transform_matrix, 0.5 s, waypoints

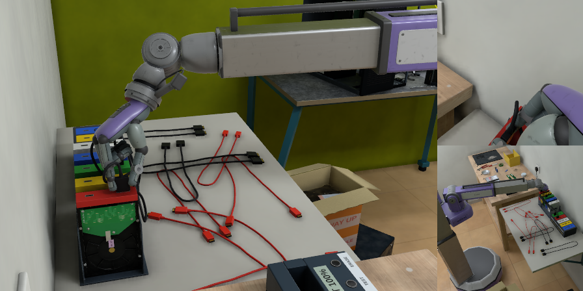R 810 -286 182, 4 38 -92, 100 -8 1, 0, tips 24 41 120, 14 72 123, 7 33 70, -8 29 64, -17 31 57. Base. Camera 1109 410 604, -52 -74 -43, -82 57 2
matrix: 0.072 0.997 0.042 0.810 0.920 -0.082 0.382 -0.286 0.384 0.011 -0.923 0.182; gripper: 0.000; thumb: 0.024 0.041 0.120; index: 0.014 0.072 0.123; middle: 0.007 0.033 0.070; ring: -0.008 0.029 0.064; little: -0.017 0.031 0.057
base: 0.000 0.000 0.000

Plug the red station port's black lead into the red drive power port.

matrix: 0.108 0.993 0.039 0.809 0.919 -0.114 0.378 -0.286 0.380 -0.005 -0.925 0.175; thumb: 0.021 0.063 0.106; index: 0.022 0.033 0.110; middle: 0.007 0.033 0.074; ring: -0.009 0.029 0.065; little: -0.017 0.031 0.060
